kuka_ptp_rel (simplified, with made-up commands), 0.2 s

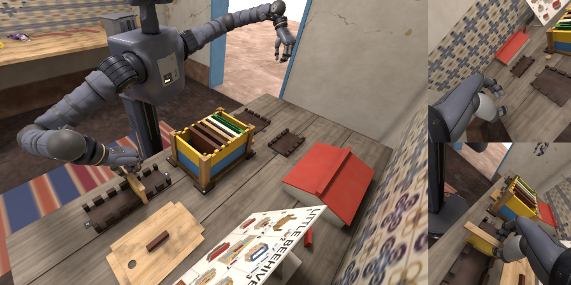R joints -43 54 64 121 110 -101 -63, 254 -432 125, 0 0 -100, 32 95 0, 14, tips 15 31 125, 24 60 126, 6 60 126, -10 40 66, -22 39 59. L joints 125 74 -105 94 110 -72 -14, 521 380 298, 0 0 -100, -82 57 0, 21, tips 15 -29 124, 23 -65 125, 7 -65 125, -10 -40 66, -21 -39 59. Torso joints 632. Base. Camera 667 -678 635, -31 67 -67, 89 45 4

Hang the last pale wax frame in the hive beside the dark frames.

R: GRIP(0.0)
R: SET_thumb({thumb_x 0.5, thumb_y 8.2, thumb_z -2.9})
R: SET_index({index_x -0.8, index_y -3.9, index_z -1.7})
R: SET_middle({middle_x 0.1, middle_y -3.4, middle_z -1.7})
R: SET_ring({ring_x -0.1, ring_y -0.7, ring_z -2.3})
R: SET_little({little_x 0.7, little_y 0.1, little_z -2.4})
